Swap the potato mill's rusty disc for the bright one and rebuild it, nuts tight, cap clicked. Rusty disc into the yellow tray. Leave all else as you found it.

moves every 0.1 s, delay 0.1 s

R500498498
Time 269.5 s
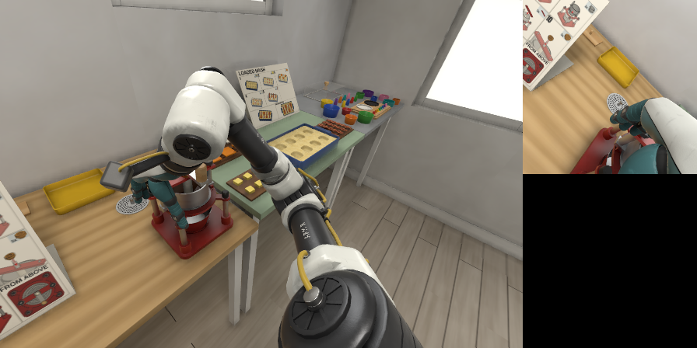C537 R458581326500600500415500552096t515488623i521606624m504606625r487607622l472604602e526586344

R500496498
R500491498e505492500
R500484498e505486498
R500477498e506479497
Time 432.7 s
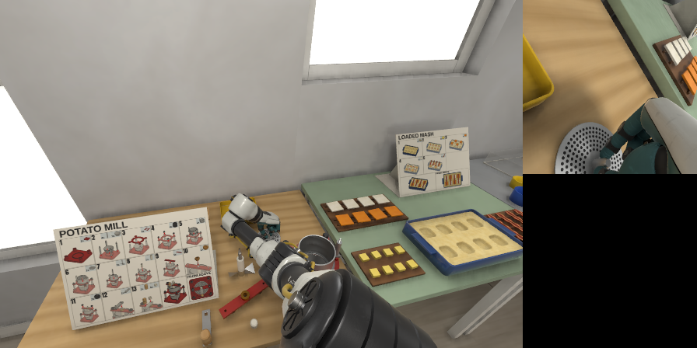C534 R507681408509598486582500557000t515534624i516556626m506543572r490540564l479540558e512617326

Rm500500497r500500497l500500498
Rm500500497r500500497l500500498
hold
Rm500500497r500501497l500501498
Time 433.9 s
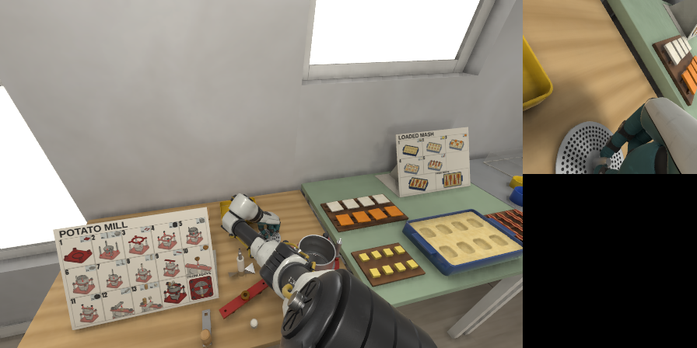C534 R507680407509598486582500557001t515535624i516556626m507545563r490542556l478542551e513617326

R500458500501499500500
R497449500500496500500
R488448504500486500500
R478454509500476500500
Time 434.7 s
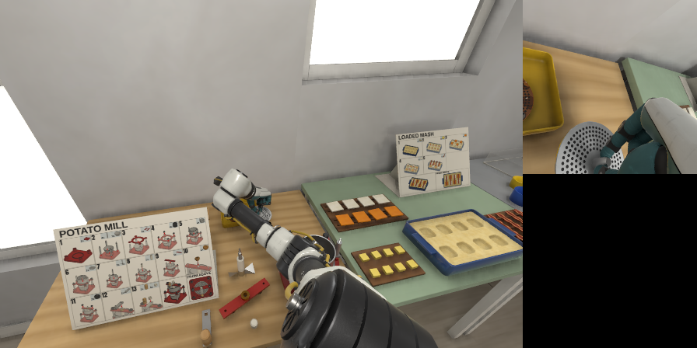C534 R494651414516599493543500590001t515535624i516556626m507546563r490543556l478542551e523614329

R470475514500466500500
R470475513500466500500
R470475513500465500500
R471475513500466501500
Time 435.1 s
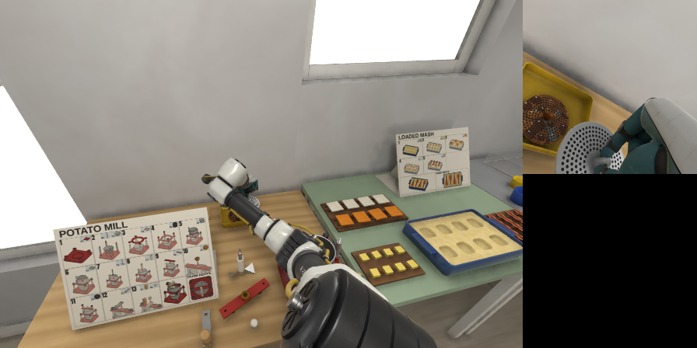C534 R482642420518598500497501600001t515535624i516556626m507546563r490543556l478542551e522611332

R472476512500467501500
R474478511501469501500
R481488508501477501500
R488499505501486501500
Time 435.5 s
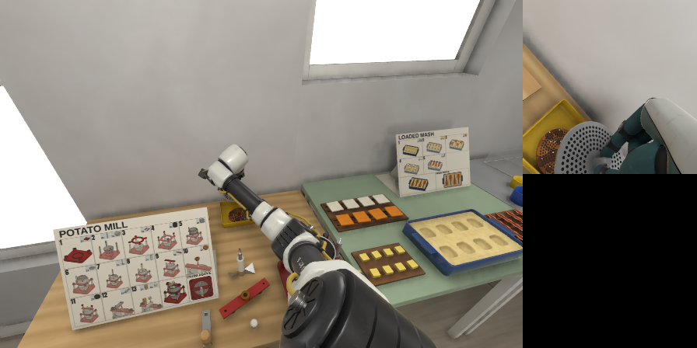C534 R472634426516598508457500590001t515535624i516556626m507546563r490543555l478542551e519606336

R495504501500494500500
hold
hold
hold
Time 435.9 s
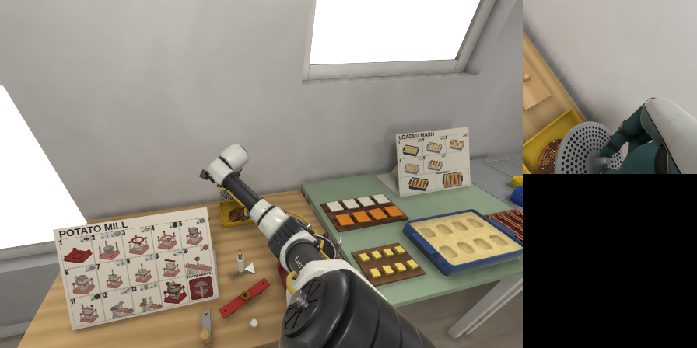C534 R470636426515598508452500588001t515535624i516556626m507546563r490543556l478542551e518606336

R501497498
B499500499
B495502492
B488506479
B479510463
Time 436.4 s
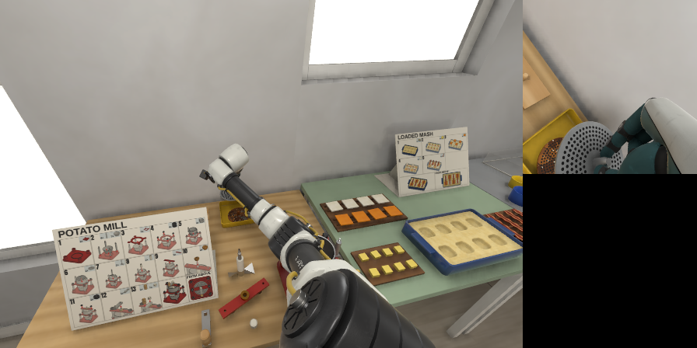C534 R471636426515598508452500588001t515535624i516556626m507546563r490543556l478542551e521606333

B471514449
B464518437
B460520429
B459521426
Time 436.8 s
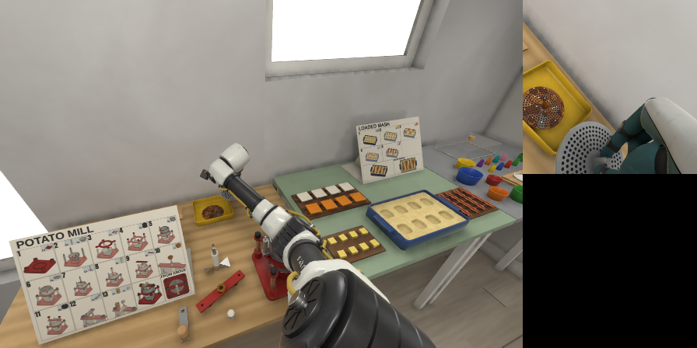C534 R471636425515598508452500588001t515535624i516556626m507546563r490543556l478542551e524606332

B459521425
Rt503513496 B461520429
B464518435
B471515447
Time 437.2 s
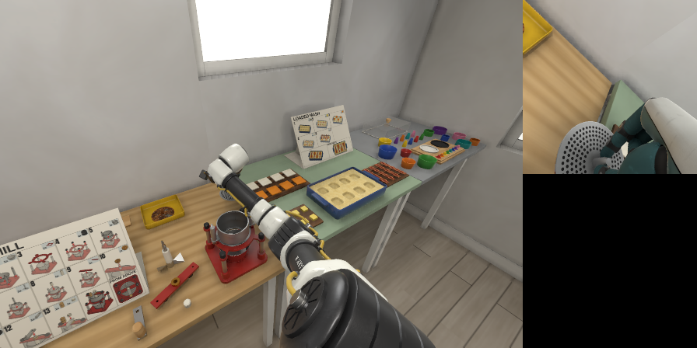C534 R470636426515599508452500588001t516535624i516556626m507546563r490543556l478542551e521606334

B478511461
B487506477
hold
hold
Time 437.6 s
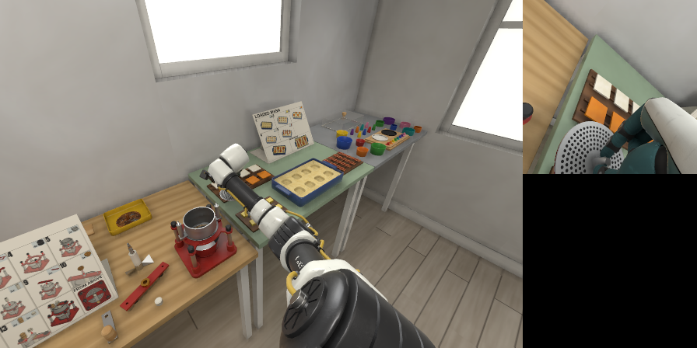C534 R470635427515599509452499588001t516535624i516556626m507546563r490543556l478542551e516606337

hold
hold
hold
hold
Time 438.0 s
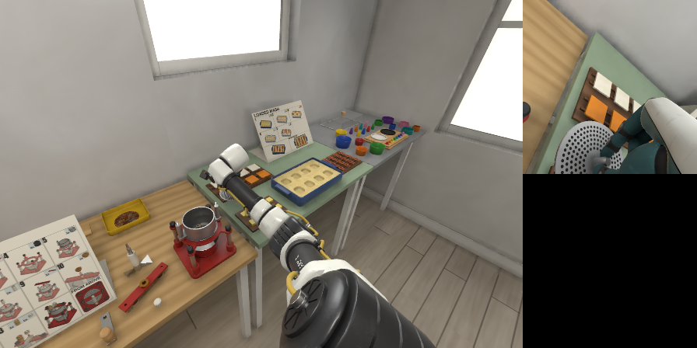C534 R470636426515598508452500588001t516535624i516556626m507546563r490543556l478542551e519606335

hold
hold
hold
R498487496
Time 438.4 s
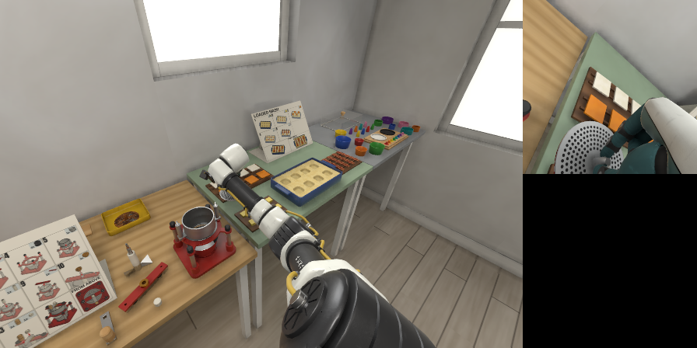C534 R470636426515598508452500588001t516535624i516556626m507546563r490543556l478542551e518606336

R494476490500499500500
R482470476501496500500
R470472461501493499500
R462476451500491499500
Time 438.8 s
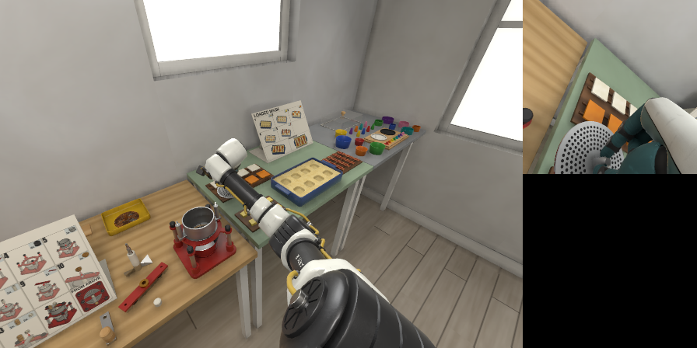C534 R466628421515598510449499586001t516535624i516556626m507546563r490543556l478542551e517607335

R459477449500491499500
R459479450500491499500
R462482453500492499500
R472491464500494499500
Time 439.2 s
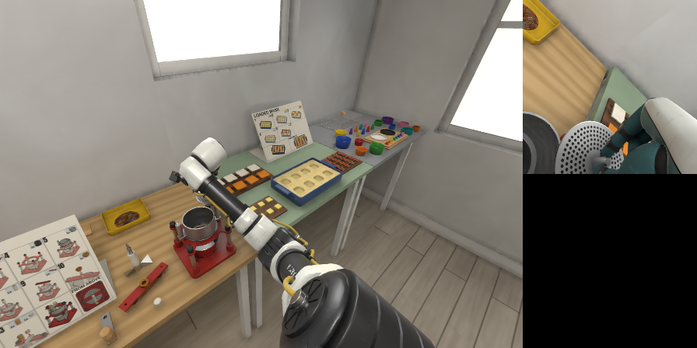C534 R450620402515598512439499579001t516535624i516556626m507546563r490543556l478542551e507613329

R482500477500496499500
R492503489
R498501496t501514495
hold
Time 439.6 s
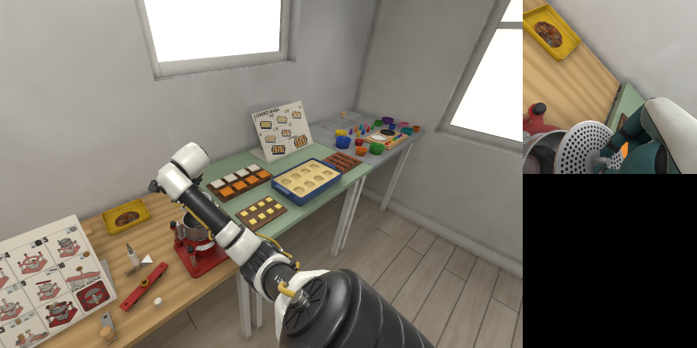C534 R444620394515598513436500577001t517535624i516556626m507546563r490543556l478542551e502616326

hold
hold
hold
hold
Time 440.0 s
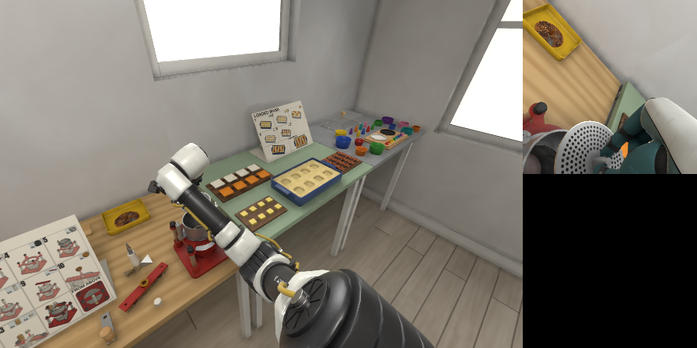C534 R444620394515598513436500577001t516535624i516557626m507546563r490543556l478542551e502616325

R500498498
R500498498
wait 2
R500492497
R500491497
R500507497500500501500
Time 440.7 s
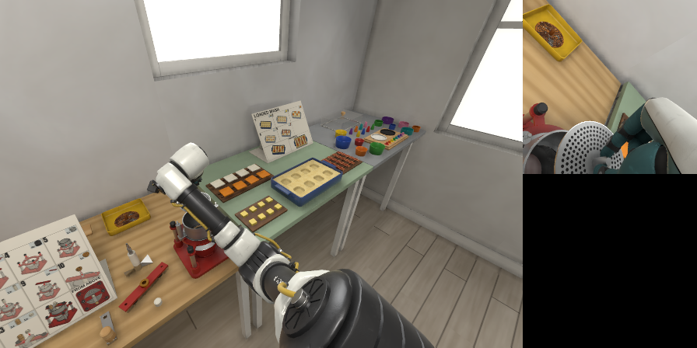C534 R443619394515598513436500577001t516535624i516557626m507546563r490543556l478542551e501616326

R501528497t501513496
R501534497
R501525498
R500511498
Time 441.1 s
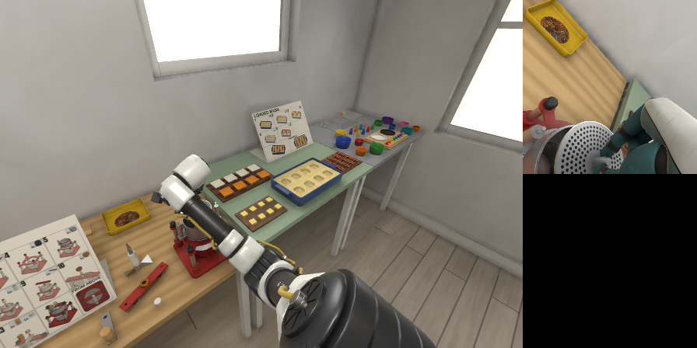C534 R444630393515598512436500577001t516535624i516557626m507546563r490543556l478542551e505620322

R500503498
hold
hold
R501505499499499501500
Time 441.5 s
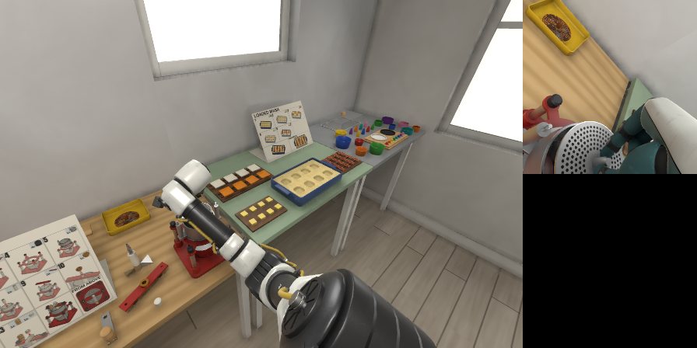C534 R444631393515598513436500577001t516535624i516557626m507546563r490543556l478542551e505620322

R501512499
R502515499
R501513498
R500514498
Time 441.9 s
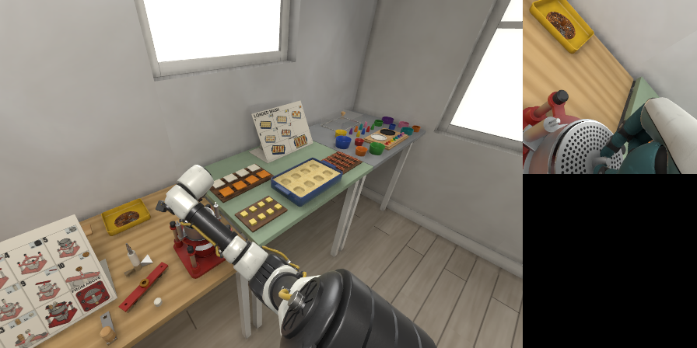C534 R444637393514598512435500576001t516535624i516557626m507546563r490543556l478542551e507621320

R500518498
R500523498
R500527498
R500529498
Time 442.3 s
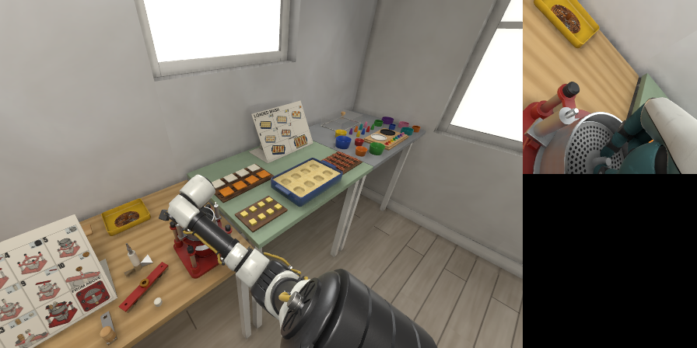C534 R444647393514598512435500576001t516535624i516557626m507546563r490543556l478542551e508624317

R500526499
R501519499
R500513498
R500505498
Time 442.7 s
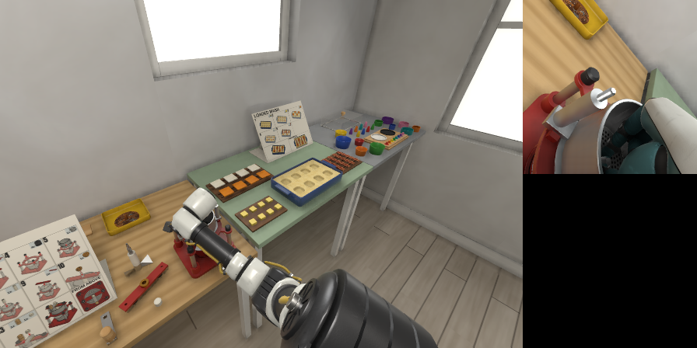C534 R444656393514598512435500576001t516535624i516557626m507546563r490543556l478542551e509626315

hold
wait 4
R501497500
hold
hold
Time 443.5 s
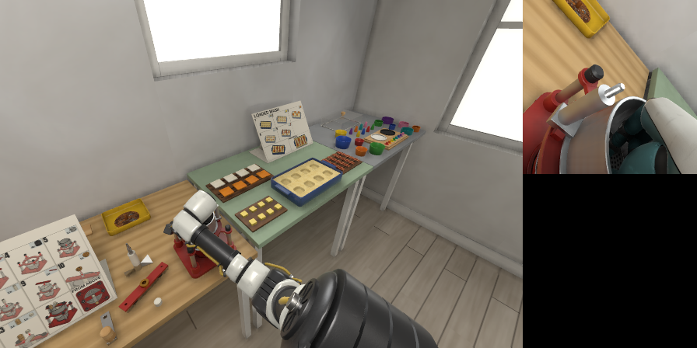C534 R444656393514598512435500576001t516535624i516557626m507546563r490543556l478542551e509626315

hold
R500498498t500510497i501490497
Rt500503499i500496499
Rt500499500i500501500
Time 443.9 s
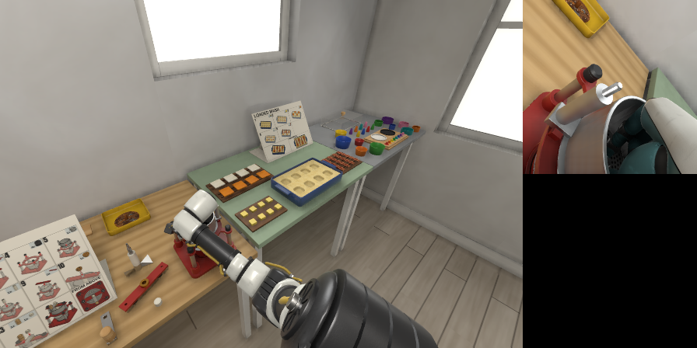C534 R444656393514598512435500576001t515535624i516557626m507546563r490543556l478542551e509626315

Rt500497500i500503500
Rt501495500i500505500
R500496499t500494500i499507499m500498504r500498504l501498503
R500488499t499497500i499505499m500499504l500499503
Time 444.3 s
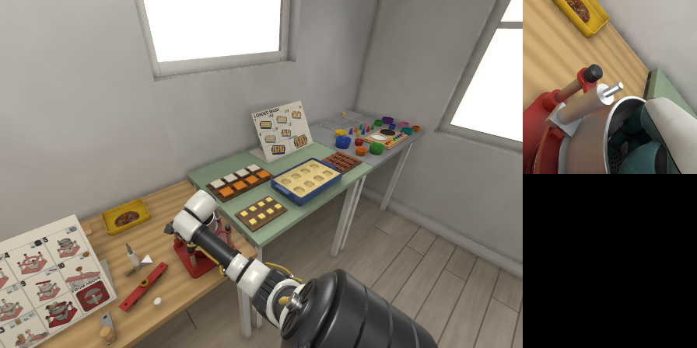C534 R444656393514598512435500576006t516532624i516560626m507546563r490543556l478542551e509626315

R500479499t499500500m500500505r500498507l500499504
R500472499m500500503r500500504
R500469498i500499500m500498505r500500502l501498504
R501467499r500500502
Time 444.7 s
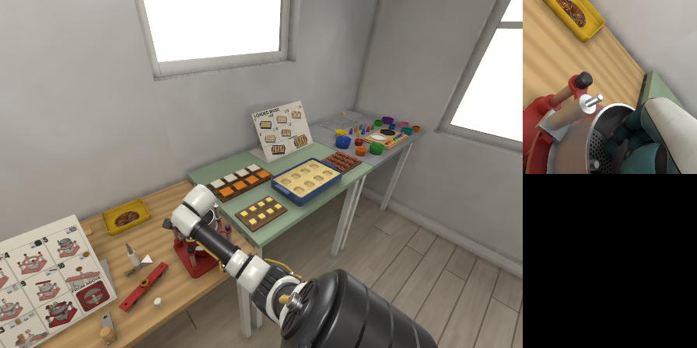C534 R444649394513598512435500576010t515529624i515565625m507544569r490541562l478541556e508624317

R500467499t500498500i500501500m500499504l501499503
R500466499r500500502
R497467498r500500502
R484474499499500501500m499501501
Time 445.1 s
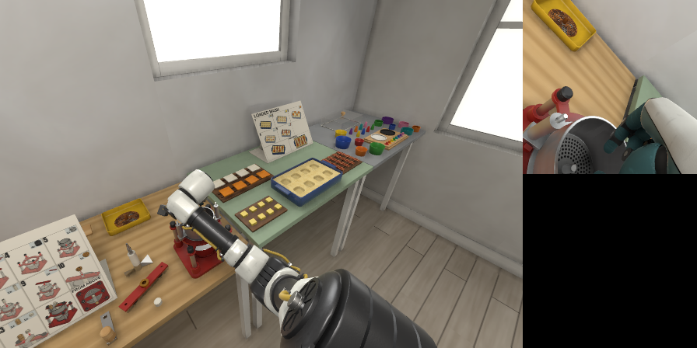C534 R444636394514598512435500576011t515528624i515566625m507542573r490541565l479539559e507621321

R466483498498500502500
R448496498498500503500
R438506496497500503500
R434513493497500503500
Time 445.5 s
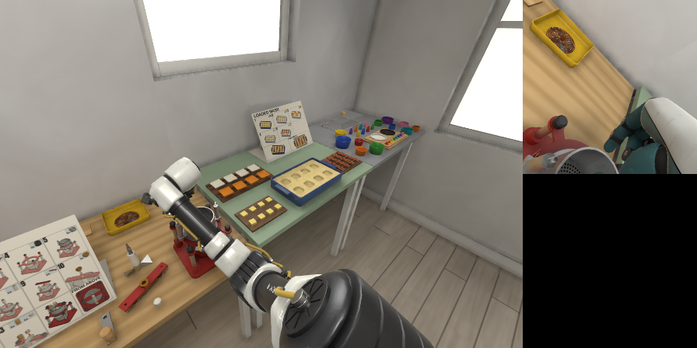C534 R429631393511599509435500576012t515528624i515566625m506543574r490541566l479539559e487616318

R436514488497500504500
R440516478497500505500
R445516469497501505500
R451517461497501505500
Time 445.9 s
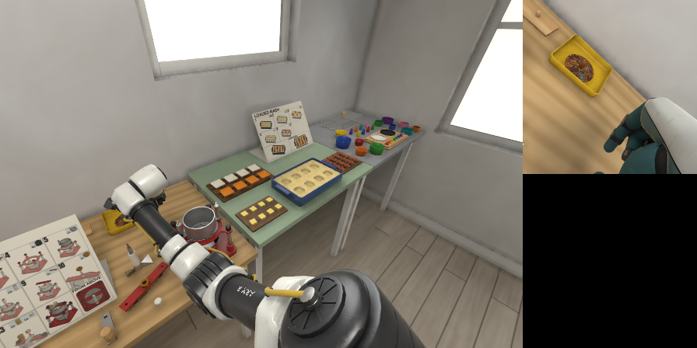C534 R407637389506600504435501576012t515528624i515566625m506543574r490541566l479539559e473611313

R457516460498500505500
R471517469498500504500
R483516481
R494511492
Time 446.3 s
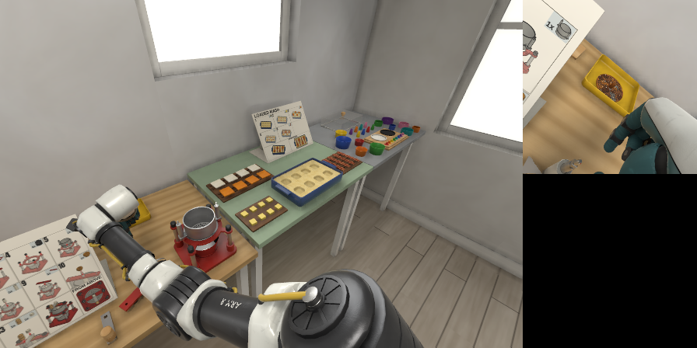C534 R389645374500600500436500576012t515528624i515566625m506543574r490541566l479539559e464610304

hold
hold
hold
hold
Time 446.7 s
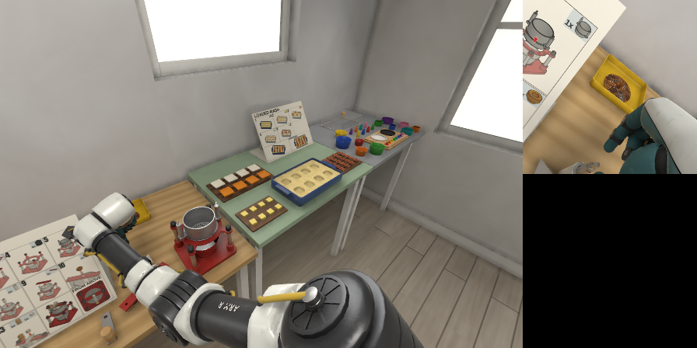C534 R388647373500600500436500576012t515528624i515566625m506543574r490541566l479539559e464610303

R500505499
R500512499
R501519499
R502520499
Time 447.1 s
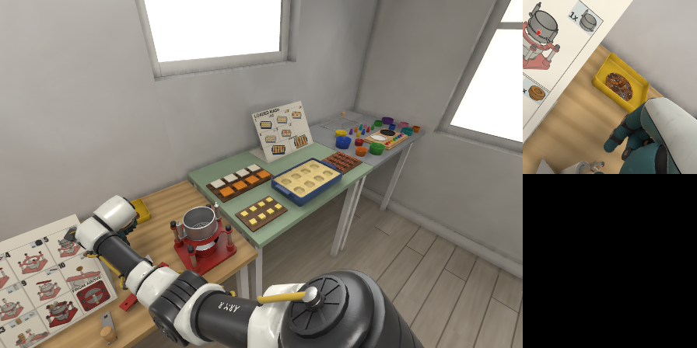C534 R388652373500600500435500576012t515528624i515566625m506543574r490541566l479539559e464610303

R502520499
R501515499t500505500i500496500
R500509498
Ri500496500
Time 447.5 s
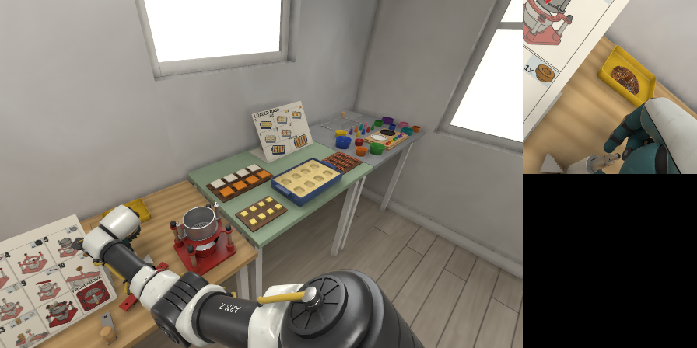C534 R388659373500600500435500576009t515530624i515565625m506543574r490541566l479539559e464611303

Rt500504500i500495500
Rt500504500
Rt500504500i501495500
Rt500504500i501495500
